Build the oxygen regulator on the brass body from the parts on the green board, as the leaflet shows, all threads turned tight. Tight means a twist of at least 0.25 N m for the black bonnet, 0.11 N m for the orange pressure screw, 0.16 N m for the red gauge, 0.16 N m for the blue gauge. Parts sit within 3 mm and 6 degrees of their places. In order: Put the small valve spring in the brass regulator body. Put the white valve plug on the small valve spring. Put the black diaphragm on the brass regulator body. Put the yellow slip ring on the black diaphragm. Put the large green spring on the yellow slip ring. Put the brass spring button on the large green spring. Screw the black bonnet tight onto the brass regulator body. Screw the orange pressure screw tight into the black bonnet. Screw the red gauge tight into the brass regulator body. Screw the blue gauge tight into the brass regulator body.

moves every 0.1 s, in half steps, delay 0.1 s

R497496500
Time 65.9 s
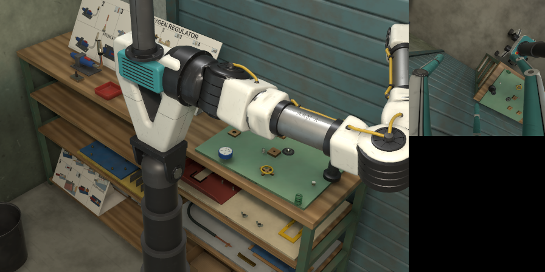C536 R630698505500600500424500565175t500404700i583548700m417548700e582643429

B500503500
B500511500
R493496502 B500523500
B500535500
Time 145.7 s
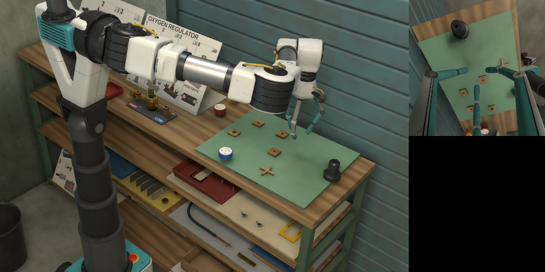C536 R585747592499600500400499495050t500469700i527515700m473516699e541658513

R615496420500458497500
R607504423498458499500e507498519
R580526442498464499500e509506526
R552544463500472497500
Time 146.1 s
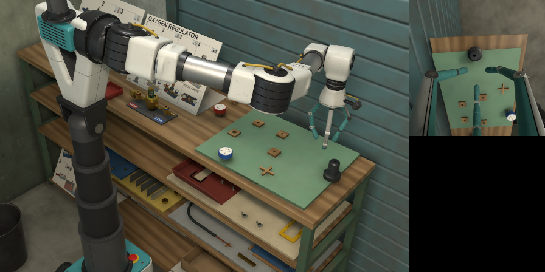C536 R605747579499600500404499472050t500469700i527515700m473516699e542658513

R524548481500482497500
R508540491
R498522499
hold
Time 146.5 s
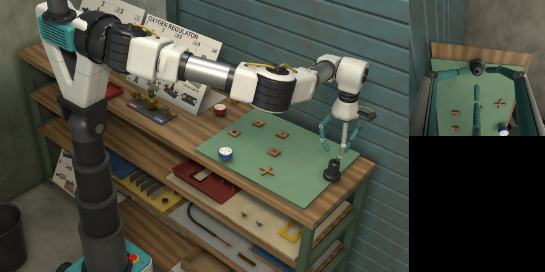C536 R612755574500600500408500460050t500469700i527515700m473516699e543659516

hold
hold
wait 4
R496494499
hold
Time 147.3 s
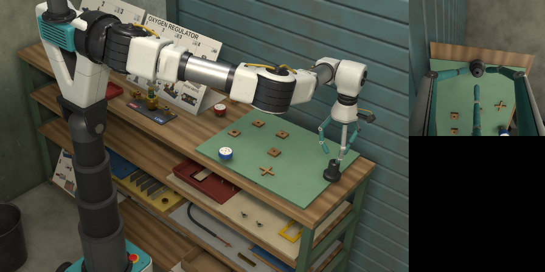C536 R612756574500600500408500460050t500469700i527515700m473516699e543660516

hold
R496496502
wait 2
R496512499
R496528499
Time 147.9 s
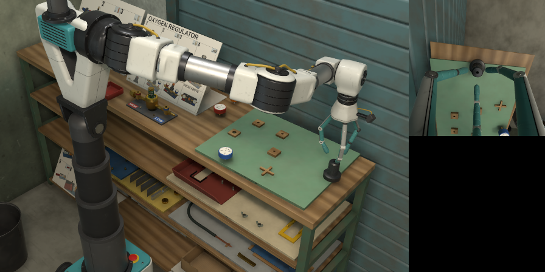C536 R612756574500600500408500460050t500469700i527515700m473516699e543660516

R494542498
R496544499
R496538499
R494526500
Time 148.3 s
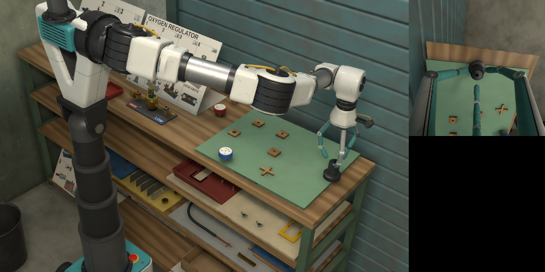C536 R612762574500600500408500460050t500469700i527515700m473516699e543662517

hold
R496504499500500500500
hold
hold
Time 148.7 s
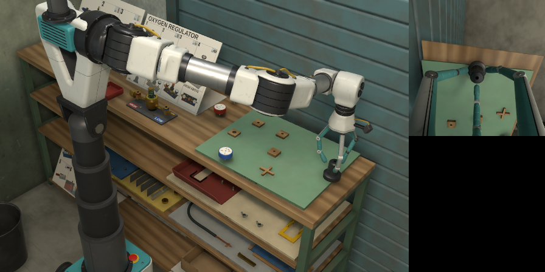C536 R611766574500600500408500460050t500469700i527515700m473516699e543663518

hold
Rt500505500i495498500m504498500
hold
Rt500505500i495497500m504498500
Rt500505500i496497500m504498500
